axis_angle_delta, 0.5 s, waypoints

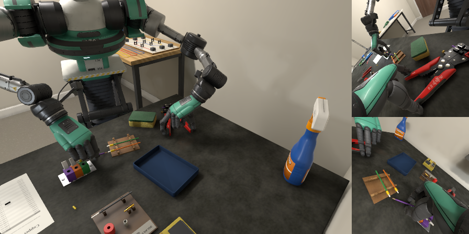R 541 -95 27, -4 13 -99, 87 50 3, 6, tips 15 32 124, 16 62 126, 6 43 74, -10 40 66, -22 39 60. L 519 206 17, 1 -3 -100, 23 97 -2, 94, tips 15 8 124, 23 -102 125, 6 -101 125, -10 -40 66, -21 -39 59. Base. Camera 1059 -67 457, -76 36 -54, 43 90 0

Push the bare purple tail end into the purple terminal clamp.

right position: 0.1 0.0 -0.1; rotation: -0.16 -0.98 0.10 0.1; gripper: 0.1; thumb: 0.0 0.4 0.0; index: 0.0 -0.4 0.0; middle: 0.0 0.0 0.0; ring: 0.0 0.0 -0.1; little: 0.0 0.0 0.0
left position: 0.0 0.0 0.0; thumb: 0.0 0.0 0.0; index: 0.0 0.0 0.0; middle: 0.0 0.0 0.0; little: -0.1 0.0 0.0
base: 0.0 0.0 0.0
